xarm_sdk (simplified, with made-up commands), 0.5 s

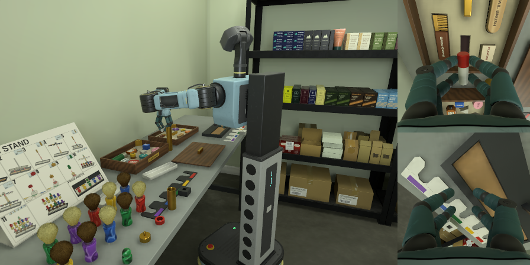R 320 -222 71, 0 0 -100, 97 -25 0, 30, tips 18 -23 131, 19 23 131, -19 23 131, -19 -23 131. L 509 133 91, -1 0 -100, -94 -35 1, 14, tips 19 14 131, 19 -16 131, -19 -16 131, -19 15 131. Base. Camera -731 1102 553, 67 -68 -30, -72 -69 -1
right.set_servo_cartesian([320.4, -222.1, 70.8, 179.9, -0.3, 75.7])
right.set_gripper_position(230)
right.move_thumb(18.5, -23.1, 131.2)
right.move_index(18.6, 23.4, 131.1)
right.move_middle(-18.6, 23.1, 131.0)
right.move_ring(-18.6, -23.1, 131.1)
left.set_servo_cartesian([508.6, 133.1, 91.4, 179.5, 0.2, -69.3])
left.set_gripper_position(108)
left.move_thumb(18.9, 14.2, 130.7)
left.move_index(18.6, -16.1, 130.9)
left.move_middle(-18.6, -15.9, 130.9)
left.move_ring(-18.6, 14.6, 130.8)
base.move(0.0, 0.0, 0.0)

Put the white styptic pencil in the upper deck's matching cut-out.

right.set_servo_cartesian([320.1, -219.5, 71.5, 179.9, -0.1, 75.7])
right.set_gripper_position(231)
right.move_thumb(18.4, -23.0, 131.1)
right.move_index(18.6, 23.5, 131.0)
right.move_middle(-18.6, 23.2, 131.0)
right.move_ring(-18.6, -23.2, 131.1)
left.set_servo_cartesian([508.4, 135.9, 91.3, 179.6, 0.0, -69.3])
left.set_gripper_position(0)
left.move_thumb(18.9, 5.2, 127.6)
left.move_index(18.6, 0.5, 123.7)
left.move_middle(-18.6, 1.1, 123.9)
left.move_ring(-18.6, -0.7, 124.0)
base.move(-0.1, -6.2, -1.7)
